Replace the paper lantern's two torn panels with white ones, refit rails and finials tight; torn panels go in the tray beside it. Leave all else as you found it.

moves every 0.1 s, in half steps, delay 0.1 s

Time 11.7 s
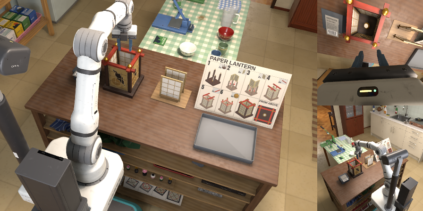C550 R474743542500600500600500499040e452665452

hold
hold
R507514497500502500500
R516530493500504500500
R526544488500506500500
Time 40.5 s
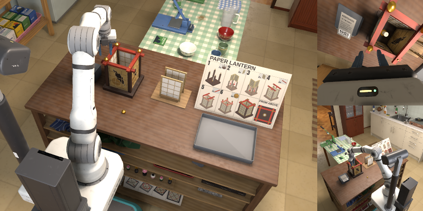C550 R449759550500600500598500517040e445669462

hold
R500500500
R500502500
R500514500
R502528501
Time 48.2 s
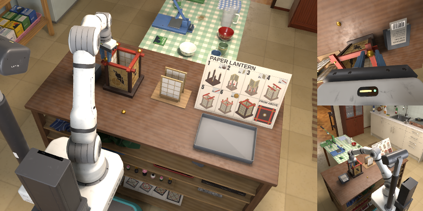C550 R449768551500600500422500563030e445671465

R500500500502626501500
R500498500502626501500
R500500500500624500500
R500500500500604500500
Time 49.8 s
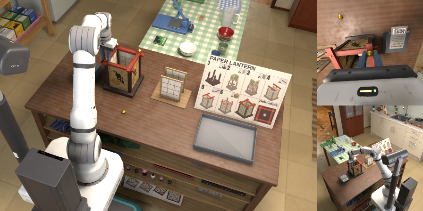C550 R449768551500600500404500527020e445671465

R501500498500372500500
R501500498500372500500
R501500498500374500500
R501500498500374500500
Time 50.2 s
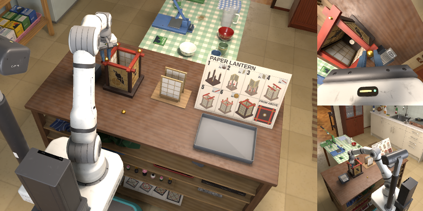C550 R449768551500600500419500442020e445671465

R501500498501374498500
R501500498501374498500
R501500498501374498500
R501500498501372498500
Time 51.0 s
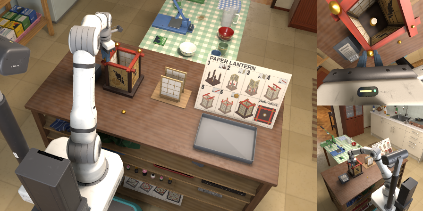C550 R449768551500600500573500432020e445671465

R502500501501420498500
R500500500500454500500
R500500500500482500500
hold
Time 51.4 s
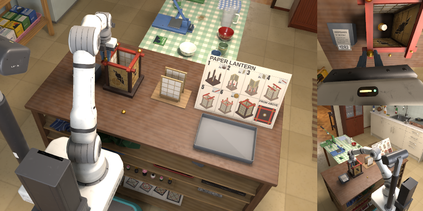C550 R449768550500600500596500473020e445671465

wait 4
R500502500
hold
hold
R500502500500528500511
R500502500500558500500
R500502500500592500500
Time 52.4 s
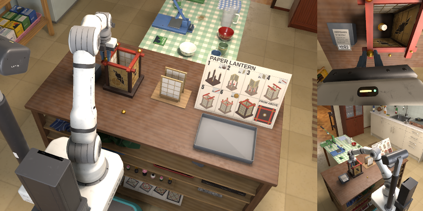C550 R449768550500600500595500468020e445671465

R500502500500612500500
R502502501500624500500
R502502501500628500500
R502502501500630500500
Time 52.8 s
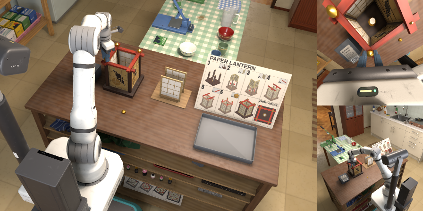C550 R449768551500600500550500414020e445671465

R501502498500628500500
R498500499500626500500
R498498499500626500500
R500498500500628500500
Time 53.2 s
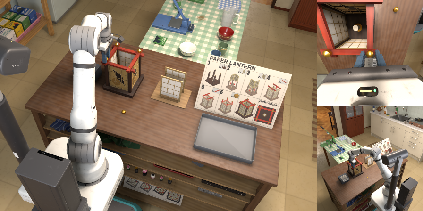C550 R449768550500600500464500407031e445671465

R500500500500628500500
R500500500500626500500
R500500500500626500500
R500500500500626500500
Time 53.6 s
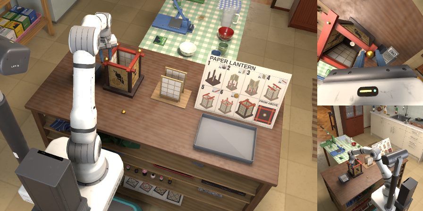C550 R449768551500600500405500469031e445671465

R501500498500626500500
R500498500500626500500
R500498500502628501500
R500500500502628501500
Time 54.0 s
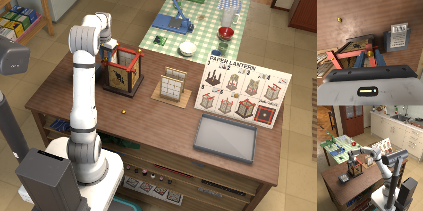C550 R449768551500600500416500554031e445671465

R501500498500626500500
R500500500500626500500
R500500500500622500500
R500500500500604500500
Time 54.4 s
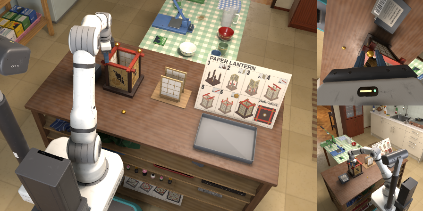C550 R449768551500600500489500599031e445671465

R500498500500576500469
R500500500502518501500
R498500499502462501500
R500500500500414500500
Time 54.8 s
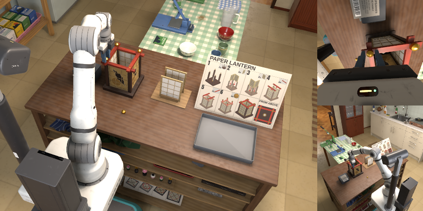C550 R449768551500600500539500592023e445671465

R500498500498388499500
R500498500500376500500
R500498500500374500500
R500498500500372500500
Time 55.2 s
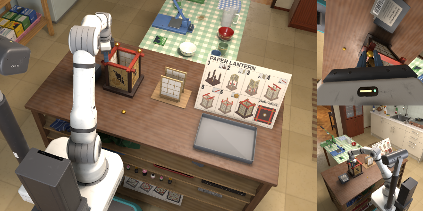C550 R449768551500600500470500595020e445671465

R500498500500372500500
R500498500500372500500
R500498500500374500500
R501498498501374498500
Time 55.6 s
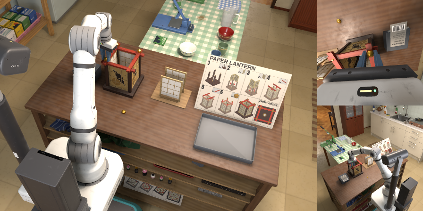C550 R449768551500600500407500537020e445671465

R501498498501374498500
R501498498501372498500
R501498498500372500500
R501498498501374498500
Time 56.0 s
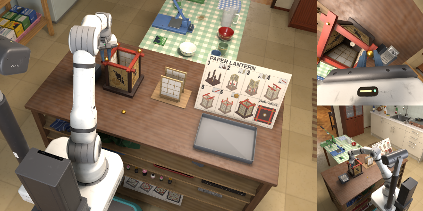C550 R449768551499600500413500451020e445671465

R501498498501374498500
R501498498501374498500
R501498498501374498500
R500498500501372498500
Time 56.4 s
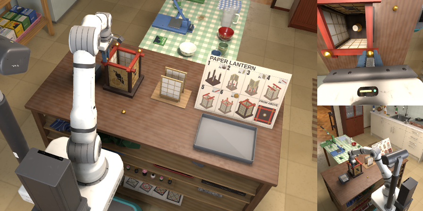C550 R449768551499600500482500402020e445671465

R500498500501372498500
R500498500500374500500
R500498500500378500500
R500498500500396500500
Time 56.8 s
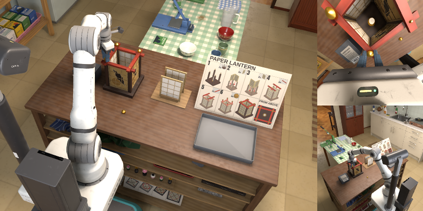C550 R449768551500600500565500424020e445671465

R500498500500420500500
R500498500500454500500
hold
hold
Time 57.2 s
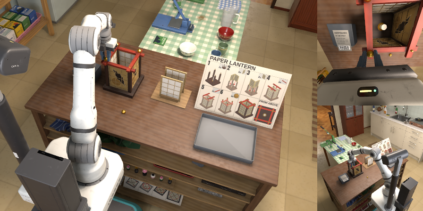C550 R449768551500600500596500472020e445671465

hold
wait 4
R500498500500526500511
R500498500500558500500
R500498500500590500500
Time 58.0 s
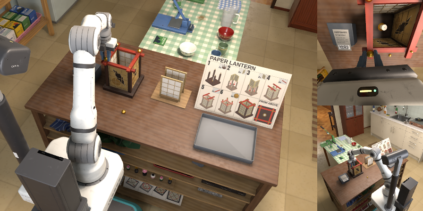C550 R449768551500600500595500468020e445671465

R501498498500612500500
R501498498500624500500
R500500500500626500500
R500500500500626500500
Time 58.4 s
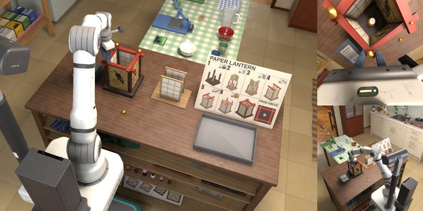C550 R449768551500600500549500413031e445671465

R500500500500626500500
R500500500500628500500
R498500499500628500500
R498500499500626500500
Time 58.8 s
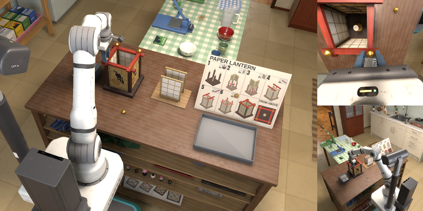C550 R449768551500600500464500407031e445671465

R500498500500626500500
R500498500499626502500
R500500500499626502500
R501500498500626500500
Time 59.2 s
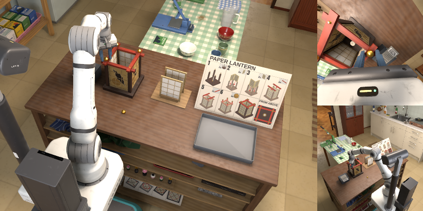C550 R449768551500600500405500469031e445671465

R501500498500628500500
R500500500500628500500
R500500500500626500500
R500500500500626500500
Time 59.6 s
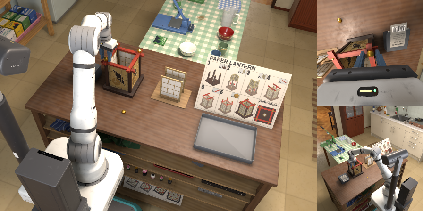C550 R449768550500600500416500554031e445671465

R500498500500626500500
R500498500500628500500
R500500500500624500500
R498500499502604501500
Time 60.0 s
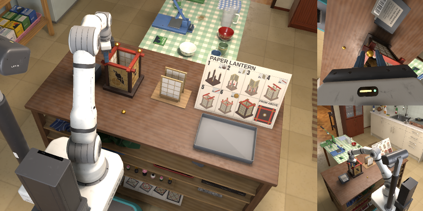C550 R449768551500600500489500599031e445671465

R500500500502574501469
R500500500500518500500
R500500500500462500500
R500500500500414500500
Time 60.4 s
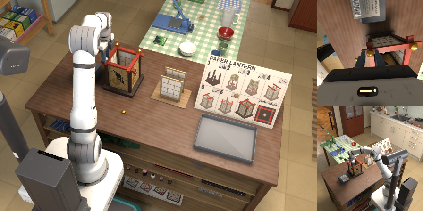C550 R449768551500600500539500592023e445671465

R500498500500388500500
R500498500500376500500
R500498500500374500500
R500498500500372500500
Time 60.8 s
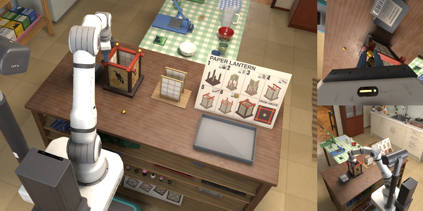C550 R449768551500600500470500595020e445671465

R500498500500372500500
R500498500500372500500
R501498498500374500500
R501498498500374500500
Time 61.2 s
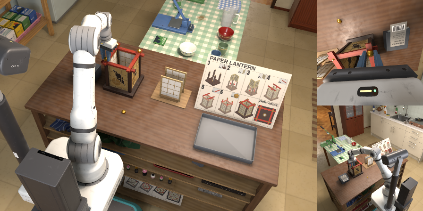C550 R449768551500600500407500537020e445671465

R501498498500374500500
R501498498500374500500
R501498498500374500500
R501498498500372500500
